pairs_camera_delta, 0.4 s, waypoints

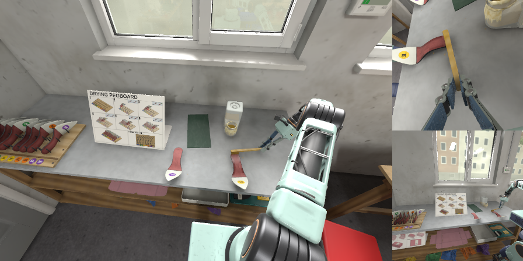R 367 94 875, -57 67 47, -4 -60 80, 13. Base. Head 6 49. Camera 761, 0 -66 -75

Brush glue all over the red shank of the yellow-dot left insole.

position x=-2 y=+29 z=-40 rotation rx=+1.3 ry=+0.1 rz=+0.1 grip=-3 | base forward=+0 left=+0 turn_left=+0.0 | head pan=-0.2 tilt=-0.1
